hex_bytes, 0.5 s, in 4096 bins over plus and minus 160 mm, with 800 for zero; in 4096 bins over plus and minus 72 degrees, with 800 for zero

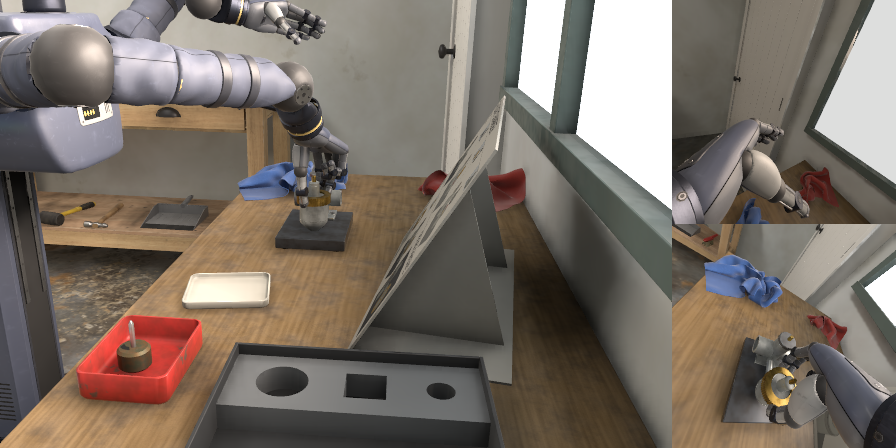R -35 307 1030, 0 100 0, 45 0 89, 54, tips 15 12 125, 24 81 125, 6 81 126, -10 40 65, -22 39 59. L -57 50 1360, 83 50 -26, -41 23 -88, 96, tips 15 12 123, 21 -106 124, 4 -106 125, -13 -107 122, -28 -104 102. Base. Camera 396, 0 33 94, 100 -1 0

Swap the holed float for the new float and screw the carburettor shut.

7FF80280580180298C9D87FF81E7F98027D97FF8027DF7F78017FF7C981080D7DE800800800800800800000800800800800800800800800800800800800800800800800800800
